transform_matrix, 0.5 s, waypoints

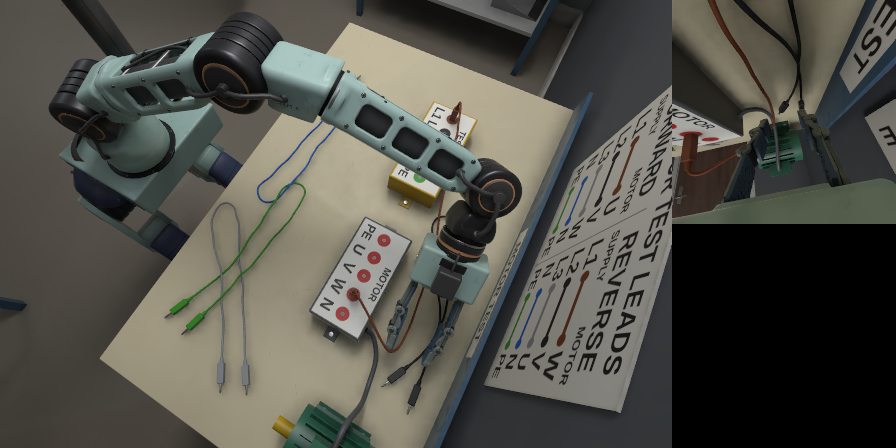R 700 -75 65, 7 -74 -67, 100 10 0, 50. Base. Camera 631 -142 700, -21 28 -94, 86 50 -5
matrix: -0.061 0.995 0.075 0.700 0.666 0.097 -0.740 -0.075 -0.743 0.004 -0.669 0.065; gripper: 0.050
base: 0.000 0.000 0.000

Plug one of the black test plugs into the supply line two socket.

matrix: -0.067 0.994 0.083 0.702 0.662 0.106 -0.742 -0.075 -0.746 0.005 -0.666 0.061; gripper: 0.049
